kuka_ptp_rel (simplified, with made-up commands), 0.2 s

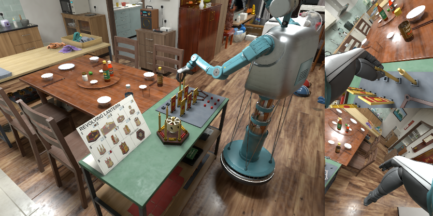R joints 121 21 -60 83 77 -115 57, 460 -109 691, 0 0 -100, 100 0 0, 96, tips 15 -12 123, 21 106 124, 4 106 125. L joints 41 11 -18 64 -16 -81 67, 598 331 154, 2 3 -100, -57 -82 -4, 5, tips 16 -40 125, 21 -62 127, 4 -56 125. Torso joints 404. Base. Camera -550 1433 927, 65 -51 -55, -62 -79 0

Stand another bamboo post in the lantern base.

R: PTP_REL {A1 -0.01, A2 -0.03, A3 -0.02, A4 -0.06, A5 -0.02, A6 0.03, A7 -0.03}
L: PTP_REL {A1 0.92, A2 0.81, A3 0.93, A4 5.65, A5 0.81, A6 -5.68, A7 -3.04}
L: GRIP(0.0)
